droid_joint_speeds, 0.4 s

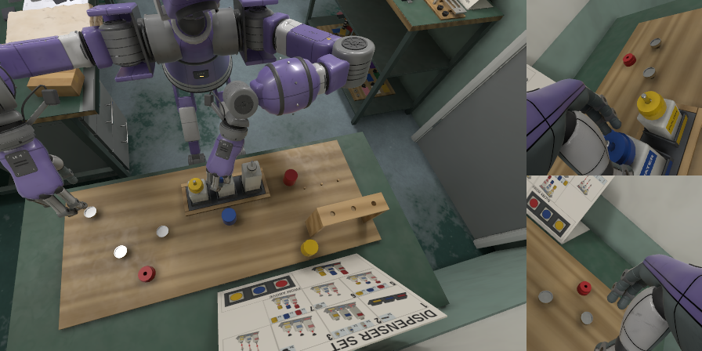R joints 148 78 -87 113 90 -80 27, 486 -317 240, 0 0 -100, 99 17 0, 51, tips 14 14 124, 24 79 125, 7 80 125, -10 40 66. L joints 139 35 -96 122 74 -65 56, 466 -5 140, 0 2 -100, -80 60 1, 46, tips 15 -16 124, 23 -77 125, 6 -77 125, -10 -40 66. Torso joints 347. Base. Camera 767 -14 766, -39 17 -90, 26 96 7

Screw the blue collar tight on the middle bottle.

[0.01, 0.00, 0.01, 0.00, 0.00, -0.01, 0.00, 0.47, 0.000, 0.000, 0.000, 0.000, 0.000, 0.000, 0.000, 0.000, 0.000, 0.000, 0.000, 0.000, 0.16, -0.62, -0.08, -0.17, 0.06, -1.15, 2.09, 0.52, 0.000, 0.000, 0.000, 0.000, 0.000, 0.000, 0.000, 0.000, 0.000, 0.000, 0.000, 0.000, -0.003, 0.000, 0.000, 0.000]
